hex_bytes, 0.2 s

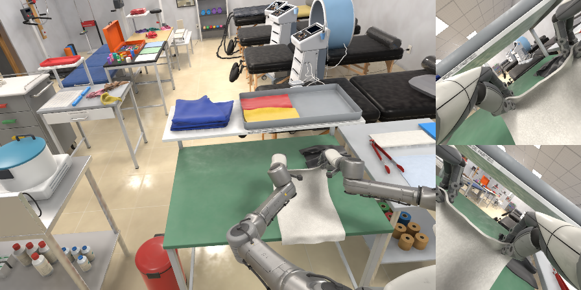R 411 901 1050, -9 89 46, -17 -47 87, 0, tips 17 41 135, 27 56 136, 10 56 137, -11 52 132. L 215 900 1047, 8 88 46, -13 47 -87, 0, tips 17 -41 135, 26 -55 136, 9 -58 137, -11 -51 132. Base. Camera 1028, -6 57 82, 99 10 0

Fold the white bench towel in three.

800800800800800800FFF8008008008008008008008008008008008007F97F97FA800800800FFF800800800800800800800800800800800800800800800
